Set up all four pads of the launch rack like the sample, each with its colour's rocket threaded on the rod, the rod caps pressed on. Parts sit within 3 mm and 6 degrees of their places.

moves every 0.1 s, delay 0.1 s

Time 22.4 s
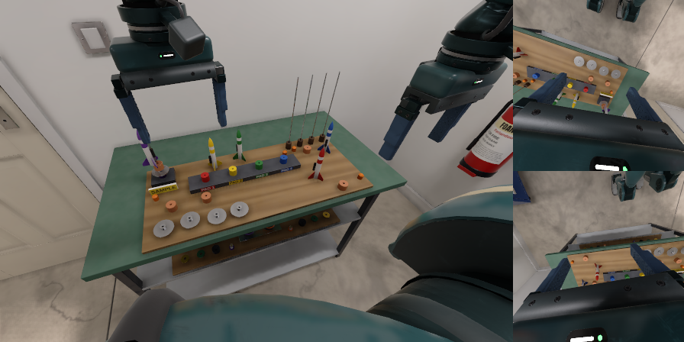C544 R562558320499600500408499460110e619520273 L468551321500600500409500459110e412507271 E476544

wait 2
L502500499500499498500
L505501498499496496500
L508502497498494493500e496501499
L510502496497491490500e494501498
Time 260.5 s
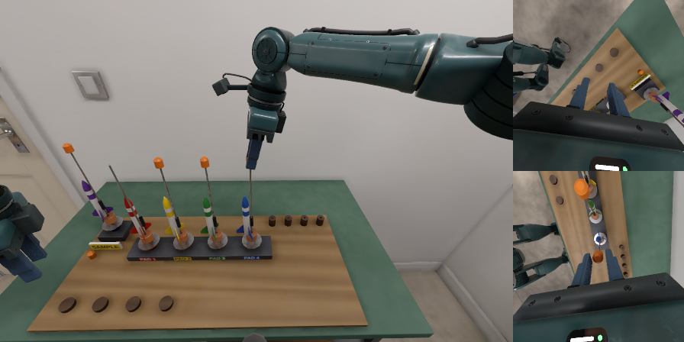C535 R493566347479598502498498600033e566517304 L397594301497600499448499585034e362546237 E500535

hold
hold
R500493500 L497504504500501500500
R500487500 L494509508500504500500
R505485499 L490516512499513501500
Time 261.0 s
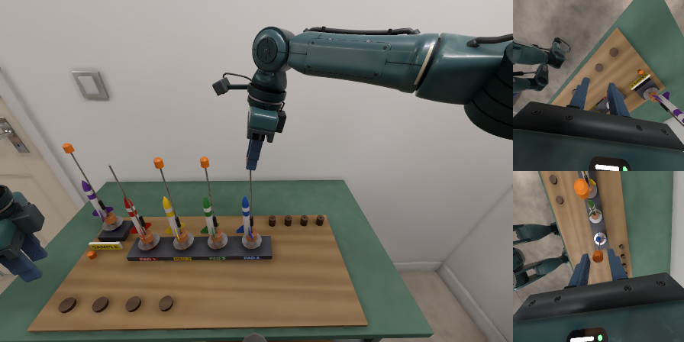C535 R493564347479598502498498600033e566516304 L396595303497600499449499586034e362546238 E500535

R512487497 L487520516499522503500
R527492494 L485522518499529504500
R540499490499500500500e537498489 L485522519500534504500
R548504487e545501484 L485522520500536504500
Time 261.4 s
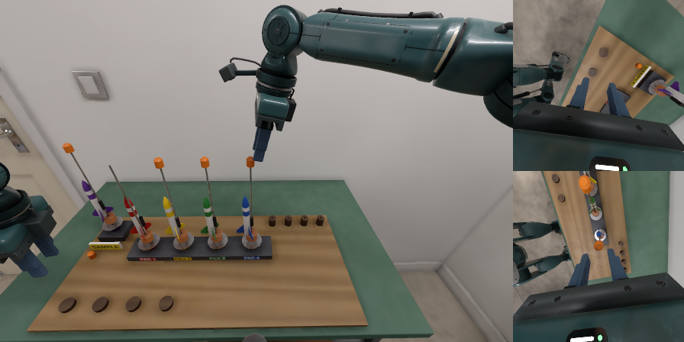C535 R501560345479598502498498600033e576515300 L390604309492600499482500598034e363545243 E500535

R550508483e548505481 L485524521501536504500
R550512481e547509479 L485525523501536504500
R549514480e545510476 L485525525502536504500
R547516478 L486526526502536504500
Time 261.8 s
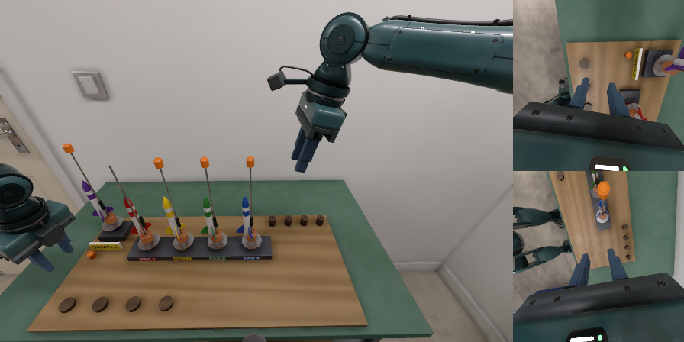C535 R523564338479598501499498600033e597518291 L383615319487599506535499594034e364544249 E500535

R546518477 L486526526503536503500
R544520476 L488525526503536503500
R543522475 L489524525504536503500
R543523475 L490521523504533502500
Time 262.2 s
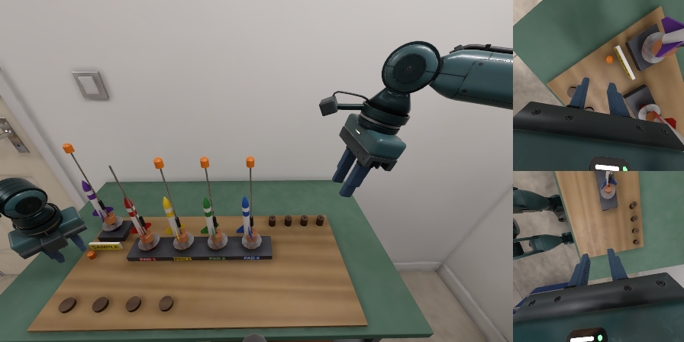C535 R543572328479598501498498600033e614526278 L378626330487598516579500562034e365546255 E500535

R542524475 L491517521504528501500
R542523475 L494512517503519501500
R544523476 L496508512502511501500
R545522477 L498503506501505500500
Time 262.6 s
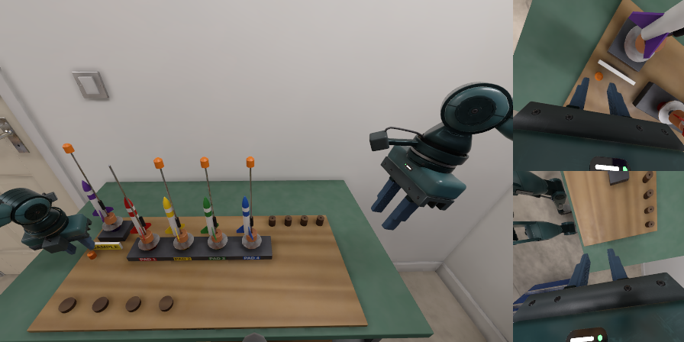C535 R561583317479598501498498600033e626537260 L374633339492597524595500530034e367547259 E500535

R545521478
R544519481
R540516484
R531511488
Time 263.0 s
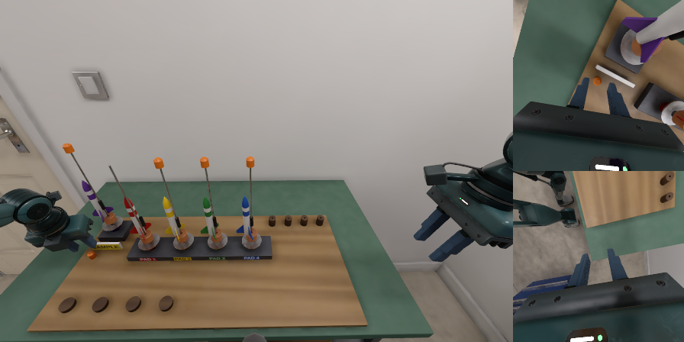C535 R581592308479598501498499600033e631546241 L374633340493597525596500528034e367548259 E500535

R519506493
R509503497
hold
hold
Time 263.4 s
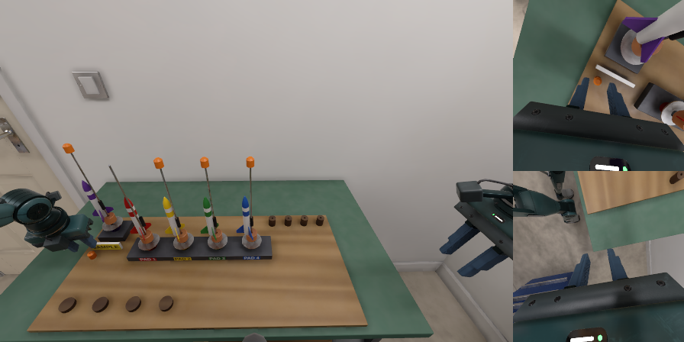C535 R588594305479598501498499600033e631548237 L374633339493597525596500528034e367548259 E500535

hold
hold
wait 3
L500506500
L500512500
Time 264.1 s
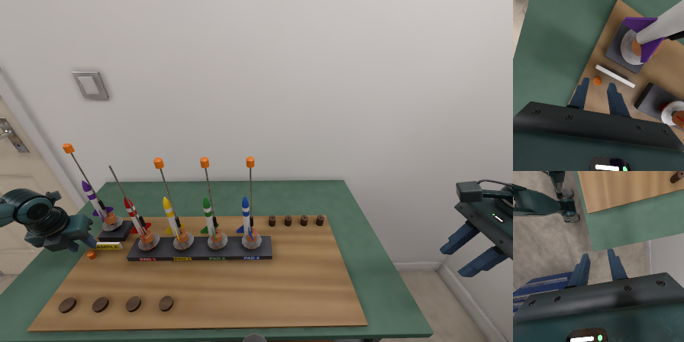C535 R588594305479598501498499600033e631548237 L374634340493597525596500528034e367548259 E500535

R499500501 L500518500
L500520500
R500500500 L500518499
L500513500
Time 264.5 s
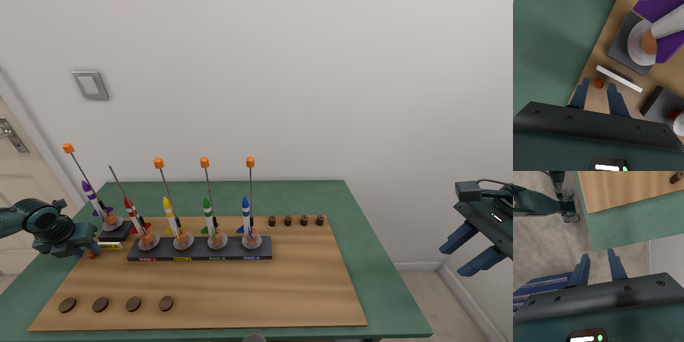C535 R588594306479598501498499600033e631548237 L374642339493597525596500528034e368550262 E500535

L500507500
hold
hold
L500500500500500500466
hold
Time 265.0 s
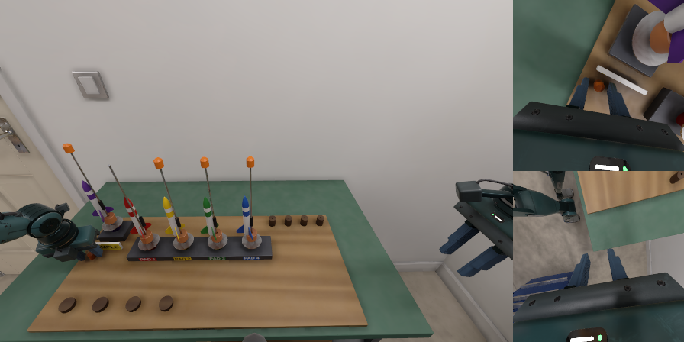C535 R588594306479598501498499600033e631548237 L374644339493597525596500528034e368551263 E500535

hold
hold
hold
hold
